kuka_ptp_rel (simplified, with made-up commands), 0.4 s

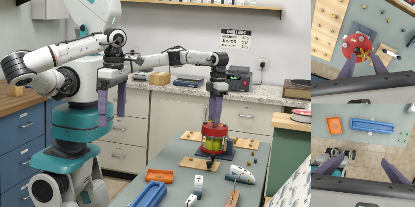R joints -23 109 54 118 121 -106 45, 320 -340 271, 0 0 -100, 0 -100 0, 128. L joints 102 35 -94 76 -81 96 -105, 548 220 164, 0 0 -100, 56 -83 0, 50. Torso joints 370. Base. Camera 877 -1585 654, -31 92 -23, 94 33 5

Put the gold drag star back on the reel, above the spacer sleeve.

R: PTP_REL {A1 -0.05, A2 -0.05, A3 -0.04, A4 0.08, A5 -0.08, A6 0.07, A7 0.01}
L: PTP_REL {A1 -0.36, A2 -0.33, A3 0.43, A4 -0.79, A5 -0.40, A6 0.30, A7 -31.74}
L: GRIP(70.7)
